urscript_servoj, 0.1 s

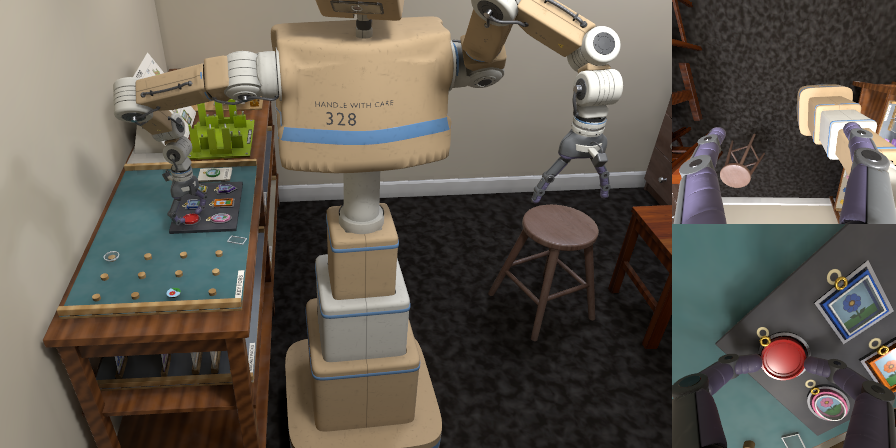R joints -44 75 -90 95 46 -14 -59, -180 -498 30, 0 0 -100, -71 71 0, 41, tips 0 -30 130, 0 28 131. L joints 141 -13 131 110 49 38 -92, 358 387 385, 0 0 -100, 0 -100 0, 126, tips 0 75 146, 0 -74 147. Torso joints 635. Base. Camera 1364 -204 1070, -81 8 -58, 11 99 -1
servoj([-0.7699, 1.3122, -1.5628, 1.6599, 0.7979, -0.2457, -1.0345]) # right
rq_move(173) # right
set_thumb([0.000, -0.030, 0.130]) # right
set_index([0.000, 0.028, 0.131]) # right
servoj([2.4618, -0.2347, 2.2843, 1.9139, 0.8574, 0.6668, -1.6084]) # left
rq_move(0) # left
set_thumb([0.000, 0.075, 0.146]) # left
set_index([0.000, -0.074, 0.147]) # left
set_torso([0.635])
set_base([0.000, 0.000, 0.0000])

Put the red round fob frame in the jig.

servoj([-0.7665, 1.3051, -1.5603, 1.6504, 0.7906, -0.2457, -1.0326]) # right
rq_move(202) # right
set_thumb([0.000, -0.026, 0.129]) # right
set_index([0.000, 0.021, 0.128]) # right
set_base([0.000, 0.000, 0.0002])
